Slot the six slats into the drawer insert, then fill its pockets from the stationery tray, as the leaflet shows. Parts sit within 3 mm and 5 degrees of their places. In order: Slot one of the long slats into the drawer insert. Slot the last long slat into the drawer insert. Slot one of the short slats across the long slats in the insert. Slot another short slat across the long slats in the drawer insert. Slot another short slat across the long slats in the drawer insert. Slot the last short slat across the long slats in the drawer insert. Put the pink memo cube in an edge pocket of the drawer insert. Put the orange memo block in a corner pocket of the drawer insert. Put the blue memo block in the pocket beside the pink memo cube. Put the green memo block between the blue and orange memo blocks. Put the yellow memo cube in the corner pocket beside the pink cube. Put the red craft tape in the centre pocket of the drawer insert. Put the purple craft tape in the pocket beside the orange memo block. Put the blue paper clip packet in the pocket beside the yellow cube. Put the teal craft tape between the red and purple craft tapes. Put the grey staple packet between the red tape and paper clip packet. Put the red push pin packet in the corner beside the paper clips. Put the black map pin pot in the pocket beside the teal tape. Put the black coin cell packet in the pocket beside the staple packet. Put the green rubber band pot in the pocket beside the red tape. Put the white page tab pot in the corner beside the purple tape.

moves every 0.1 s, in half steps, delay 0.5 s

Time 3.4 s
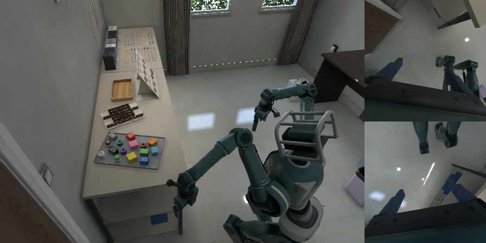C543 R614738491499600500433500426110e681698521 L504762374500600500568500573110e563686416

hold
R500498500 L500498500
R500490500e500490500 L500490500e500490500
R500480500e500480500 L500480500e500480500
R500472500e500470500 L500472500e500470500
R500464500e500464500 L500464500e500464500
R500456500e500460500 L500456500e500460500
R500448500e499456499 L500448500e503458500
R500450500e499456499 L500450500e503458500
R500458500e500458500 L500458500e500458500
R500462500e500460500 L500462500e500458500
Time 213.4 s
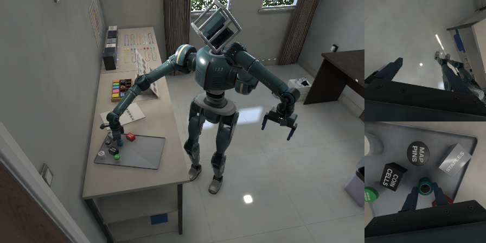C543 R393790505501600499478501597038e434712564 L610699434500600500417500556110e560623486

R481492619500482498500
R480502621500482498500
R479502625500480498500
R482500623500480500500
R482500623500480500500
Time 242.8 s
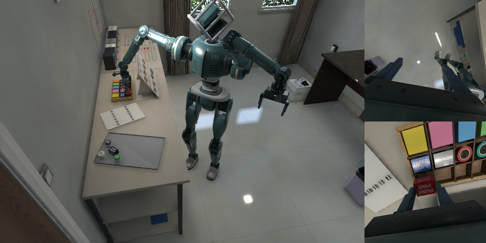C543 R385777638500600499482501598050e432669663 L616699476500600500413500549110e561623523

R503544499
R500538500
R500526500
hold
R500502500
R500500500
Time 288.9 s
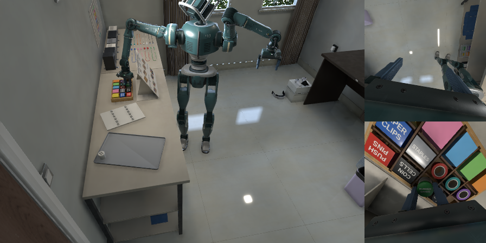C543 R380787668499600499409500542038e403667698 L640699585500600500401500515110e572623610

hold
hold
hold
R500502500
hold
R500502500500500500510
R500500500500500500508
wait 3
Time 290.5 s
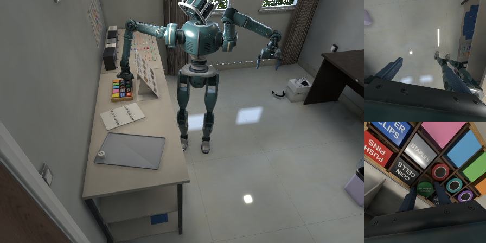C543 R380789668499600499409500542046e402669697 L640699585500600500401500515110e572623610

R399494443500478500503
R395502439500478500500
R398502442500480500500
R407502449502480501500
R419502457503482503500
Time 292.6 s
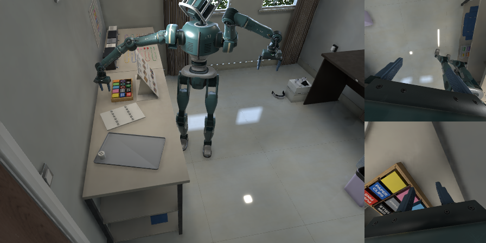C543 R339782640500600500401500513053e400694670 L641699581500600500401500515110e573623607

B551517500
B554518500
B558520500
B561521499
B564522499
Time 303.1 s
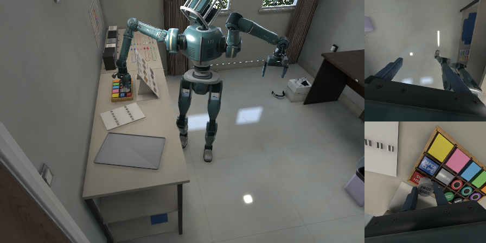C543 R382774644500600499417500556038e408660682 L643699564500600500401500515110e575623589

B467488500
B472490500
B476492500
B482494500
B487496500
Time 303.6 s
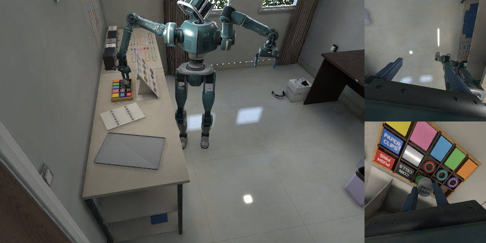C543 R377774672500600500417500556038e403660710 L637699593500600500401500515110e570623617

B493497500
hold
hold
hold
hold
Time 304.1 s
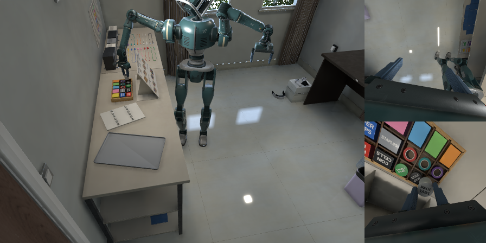C543 R374774687500600499417500556038e400660725 L635699608500600500401500515110e567623633

hold
hold
hold
hold
hold
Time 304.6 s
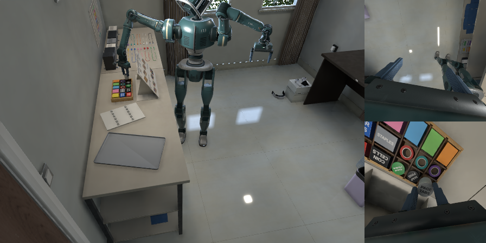C543 R373774689500600500417500556038e400660727 L634699609500600500401500515110e566623634

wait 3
R506508508487500510500
R511518515476500517500
R511518515476502517500
R508518512481502513500
R507518511485500511500e500502500
R506520508487500510500e503516521
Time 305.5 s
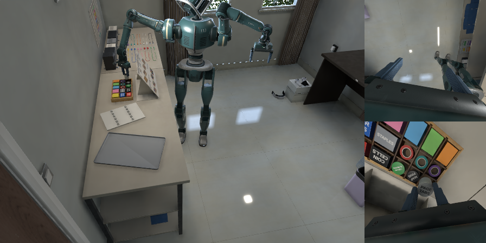C543 R373774689500600500417500556038e400660727 L634699609500600500401500515110e566623634

R507532504491500505500
R504546501
R500544500
R498530499
R499514502
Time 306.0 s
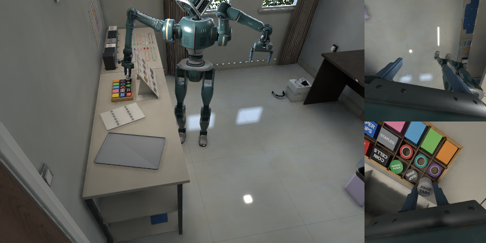C543 R375779693486597481418499557038e401657728 L634699609500600500401500515110e566623634

hold
hold
hold
hold
hold
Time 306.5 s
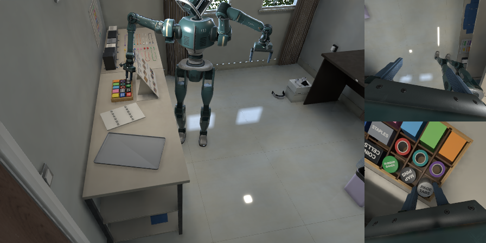C543 R376788692483596477418499557038e400667732 L634699609500600500401500515110e566623634

hold
R500496503
R500484503
R500468500
R500458500
R500464500
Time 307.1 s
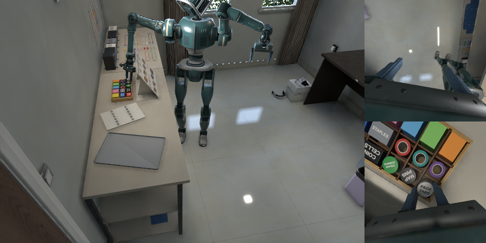C543 R376788693483596477418499557038e400667733 L634699609500600500401499515110e566623634

R499476502
R500488500
hold
hold
hold
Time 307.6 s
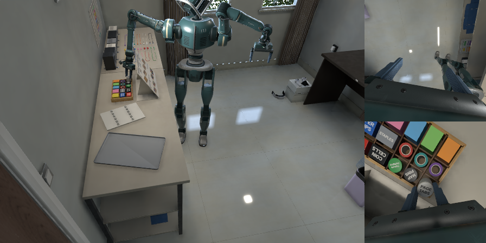C543 R376781693483596478418499557038e401661732 L634699609500600500401500515110e566623634

hold
R497514500
R496528499
R497538497
R500540500
R500532500
R499520502
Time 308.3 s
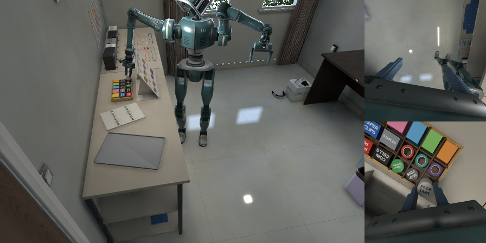C543 R376779693484596477418499557038e402658731 L634699609500600500401500515110e566623634

R500510500
hold
hold
hold
hold
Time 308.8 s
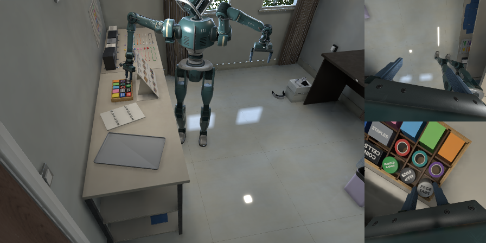C543 R375788693483596477418499557038e400667732 L634699609500600500401500515110e566623634

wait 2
R502494504
R502480504
R500466500
R500460500
R500464500
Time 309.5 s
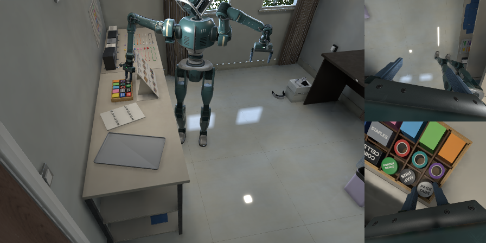C543 R375788692483596477418499557038e400667732 L634699609500600500401500515110e566623634

R500474500
hold
R500496500
hold
hold
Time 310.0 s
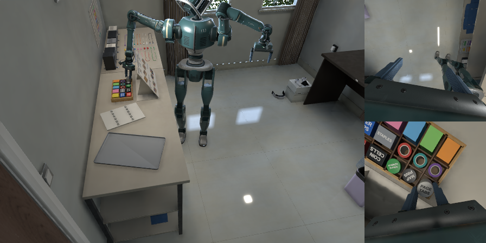C543 R375782693483596478418499557038e401661731 L634699609500600500401500515110e566623634

hold
R501514498
R503528497
R500538497
R500540500
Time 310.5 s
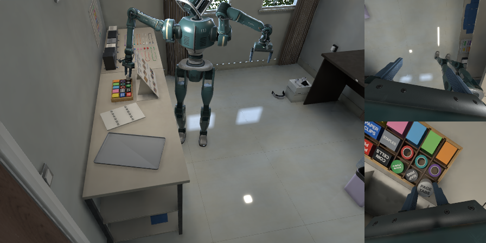C543 R376778693484596477418499557038e402657730 L634699609500600500401500515110e566623634

R500532500
R500522500
hold
R502504501503500500500
hold
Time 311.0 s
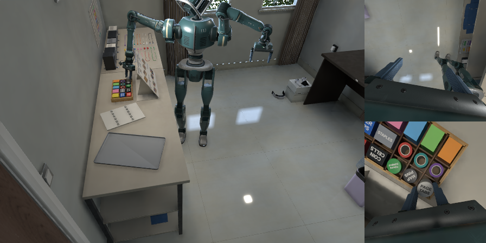C543 R376785692484596477418499557038e401663731 L634699610500600500401500515110e566623634

hold
hold
hold
hold
R500490503
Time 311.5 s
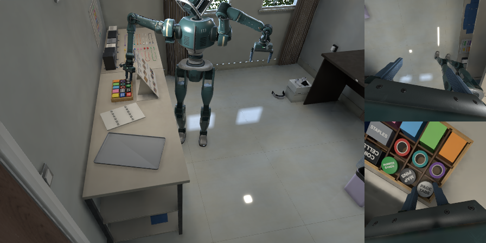C543 R376788692483596478418499557038e400667731 L634699609500600500401500515110e566623634

R500476503e502474491
R500464500
R501458498
R500464500
R500474500
R500486500
hold
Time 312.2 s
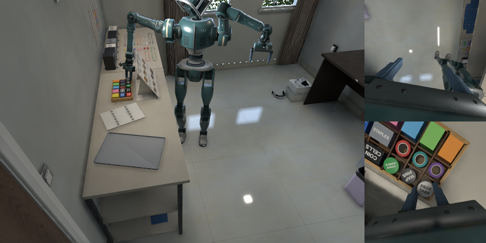C543 R376785693483596478418499557038e400665731 L634699610500600500401500515110e566623634

hold
hold
hold
R497514500503500497500
R496526499507502495500
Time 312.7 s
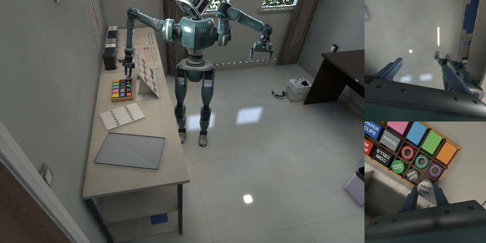C543 R376778693484596478418499557038e402656729 L634699609500600500401500515110e566623634

R497536500507502495500
R497536500
R499530502
R500520500
hold
R498502499
hold
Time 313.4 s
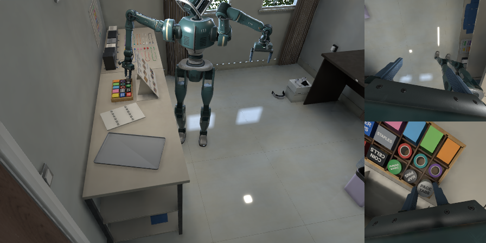C543 R375783692486597481418499557038e399659724 L634699609500600500401500515110e566623634

hold
hold
hold
hold
R500502503
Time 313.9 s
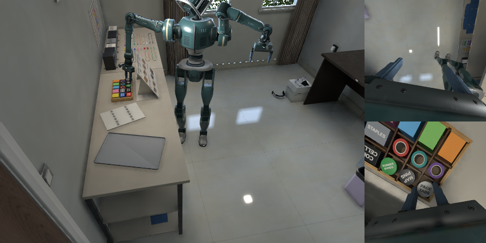C543 R375788692486597482418499557038e398664724 L634699609500600500401500515110e566623634

R500504503
R502504501
R501502498500498500510
R501500498500498500508
hold
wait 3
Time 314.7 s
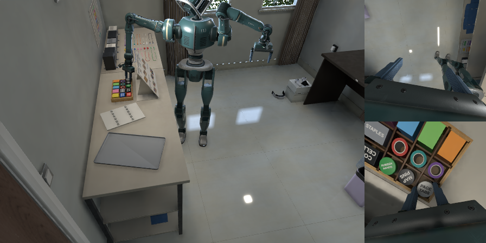C543 R375788693486597482418499558038e397664724 L634699609500600500401500515110e566623634

R499480502501502498500e501476486
R497458503505502497505e507454485
R499444504515500491500
R506434505524498483500
R509426505524498481517
R509424502516500487500
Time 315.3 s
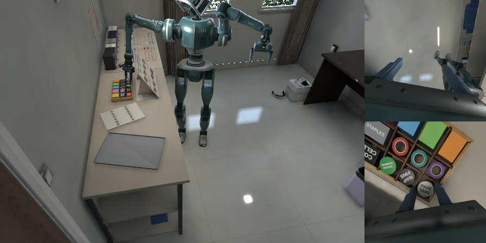C543 R375788692487597482418500557046e397664724 L634699609500600500401500515110e566623634

R507430501508500494516
R504448501
R502468501
R498486499
hold
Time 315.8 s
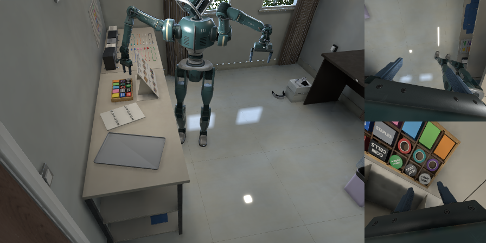C543 R376770694498600498418500557064e402653726 L634699610500600500401500515110e566623634

hold
hold
hold
R505508478500504500492
R508518452500508500473
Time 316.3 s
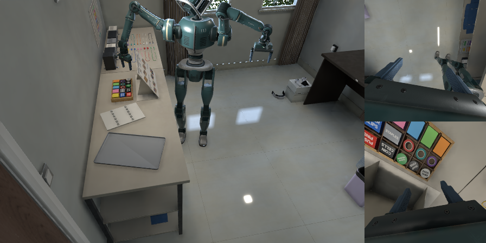C543 R377760694500600500418500557076e407646730 L634699609500600500401500515110e566623634

R514530421501512498500
R516536399500516500466e460558454
R518540387500518500500
R517540385500518500467
R519542386500518500500
R519542386499518502483
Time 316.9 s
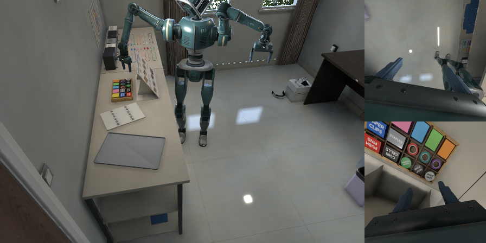C543 R378762687500600500420500560061e404648727 L634699610500600500401500515110e566623634

R519540389497518503500
R516536399497516503500
R511532434500510503500
R507528467500504503500
R502516488
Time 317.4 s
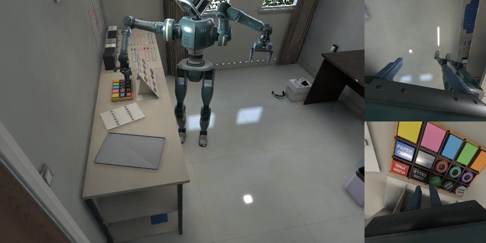C543 R383773656501600500431500572016e394668714 L634699609500600500401500515110e566623634

hold
hold
hold
hold
R499510502498500499500
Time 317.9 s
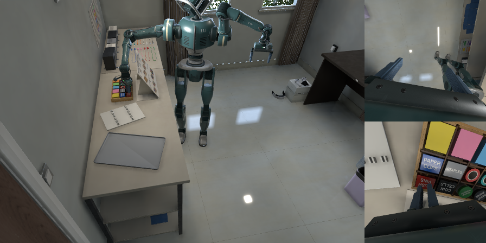C543 R387782637499600500439499579012e393692703 L634699609500600500401500515110e566623634

R499520502
R499522502
R499518502
R500512500501500498500
hold
hold
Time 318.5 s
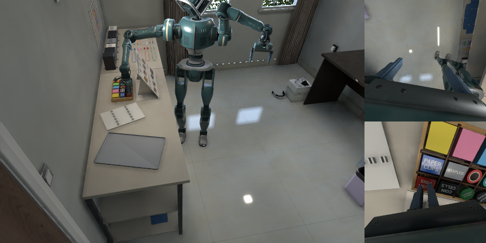C543 R386784637499600499439500579012e393693703 L634699609500600500401500515110e566623634

hold
hold
R500502500
R500504500
R500506500
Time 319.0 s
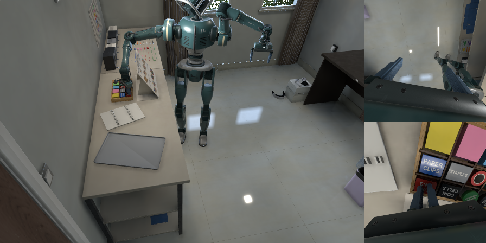C543 R386787637500600500439500579012e394695702 L634699609500600500401500515110e566623634

hold
R500500500
hold
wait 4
R499500502
R499502502
